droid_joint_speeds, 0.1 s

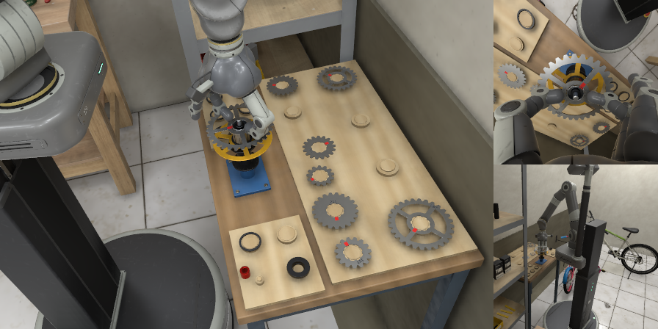R joints 26 21 31 136 -31 33 -121, 427 19 952, 0 0 -100, -72 70 0, 38, tips 0 -32 158, 30 100 174, 0 30 160, -30 103 172. Torso joints 822. Base. Camera 507 -669 1567, -8 68 -73, 99 0 -11

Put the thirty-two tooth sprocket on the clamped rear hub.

[-0.05, 0.06, -0.06, 0.00, -0.06, -0.07, 0.08, 0.84, 0.000, 0.000, 0.000, 0.000, 0.000, 0.000, 0.000, 0.000, 0.000, 0.000, 0.000, 0.000, 0.000, 0.000, 0.000, 0.00]
